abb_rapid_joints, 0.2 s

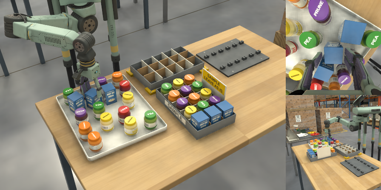R joints 59 107 -82 119 -71 89 104, 638 22 90, 0 0 -100, -69 -73 0, 66. Torso joints 604. Base. Camera 1828 131 1009, -77 7 -63, 13 99 -4
MoveAbsJ [59.0,107.2,-82.1,118.5,-71.1,88.6,103.8], vmax, fine, tool0;
g_MoveTo 65.9;
Set_torso [604.1];
Set_base [0.0,0.0,0.0];

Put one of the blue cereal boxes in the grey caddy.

MoveAbsJ [59.0,106.9,-82.8,118.9,-71.7,88.0,104.0], vmax, fine, tool0;
g_MoveTo 48.9;
Set_base [-0.2,0.2,0.0];
